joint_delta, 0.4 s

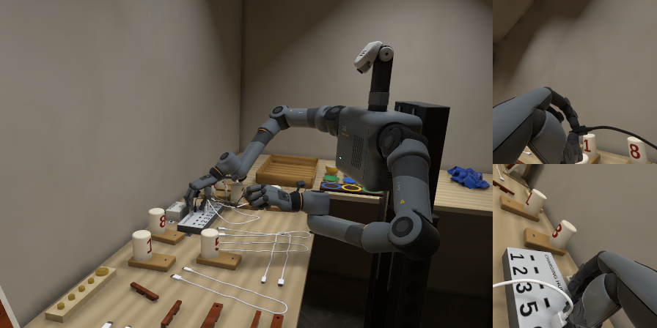R joints 63 72 -95 100 10 -22 88, 651 -223 56, 22 6 -97, 93 28 23, 22, tips 16 26 123, 25 65 125, 6 65 124, -13 40 67. L joints 20 58 -68 126 -58 -70 138, 502 83 184, 80 -37 -47, -60 -42 -69, 0, tips 16 -35 107, 25 -54 109, 6 -44 64, -13 -42 57. Torso joints 695. Base. Camera 698 1164 607, -17 -95 -26, -99 17 3

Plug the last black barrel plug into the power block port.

R574544470559584485453509t501494500i500503500m500502500r500500500 L500499500499501500500500t503491496i499510494m500500500r500500501 B500500500
